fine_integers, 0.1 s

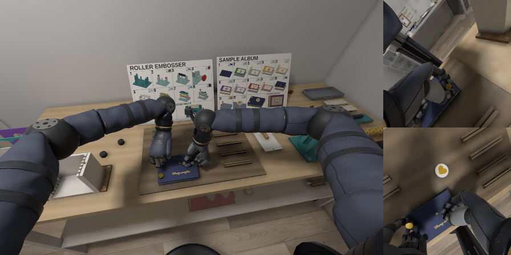R 445 -48 48, -23 68 -70, 23 -66 -72, 0, tips 16 43 124, 24 52 125, 5 46 122, -10 41 60, -21 40 55. L 477 52 48, 0 0 -100, 94 -35 0, 15, tips 19 -30 124, 24 -60 126, 4 -60 125, -10 -43 56, -22 -42 51. Base. Head -10 46. Camera 129 -14 575, 69 -12 -72, -17 -98 0
44463,-4763,4789,-23176,-3844,1632,0,1649,4258,12420,2396,5202,12501,525,4641,12201,-991,4127,6039,-2147,4031,5482,47678,5215,4754,25727,17947,-18,1471,1916,-3027,12399,2380,-6002,12558,398,-5992,12505,-994,-4254,5593,-2175,-4179,5098,0,0,0,-1754,7987

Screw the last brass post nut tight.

44430,-4795,4526,-23157,-3833,1667,0,1634,4584,12244,2339,5007,12431,605,5142,12510,-1001,4148,6024,-2101,4032,5438,47693,5209,5939,25806,17836,-20,2977,1716,-2126,12399,2380,-7202,12558,398,-7092,12505,-994,-4254,5893,-2175,-3979,5298,-1,-3,1,-1757,7987
